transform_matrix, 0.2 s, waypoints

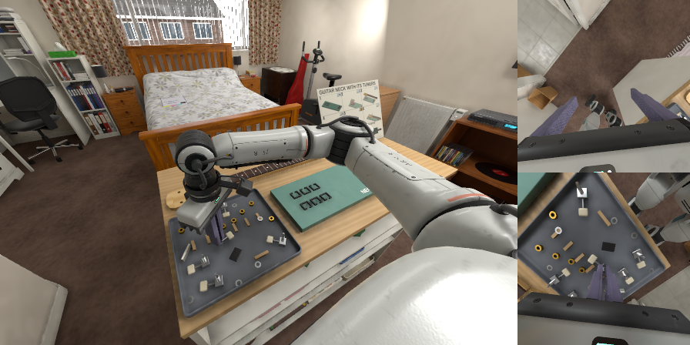R 419 -96 46, 0 0 -100, -59 80 0, 6. L 440 322 202, -1 0 -100, 74 -68 0, 128. Base. Camera 143 -47 467, 66 -42 -62, -54 -84 0
right matrix: -0.804 -0.594 -0.001 0.419 -0.594 0.804 0.002 -0.096 0.000 0.002 -1.000 0.046; gripper: 0.006
left matrix: 0.676 0.737 -0.005 0.440 0.737 -0.676 -0.001 0.322 -0.004 -0.003 -1.000 0.202; gripper: 0.128
base: 0.000 0.000 0.000

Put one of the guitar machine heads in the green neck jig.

right matrix: -0.814 -0.580 -0.001 0.418 -0.580 0.814 0.002 -0.099 0.000 0.002 -1.000 0.082; gripper: 0.000
left matrix: 0.676 0.737 -0.005 0.439 0.737 -0.676 -0.001 0.322 -0.004 -0.003 -1.000 0.202
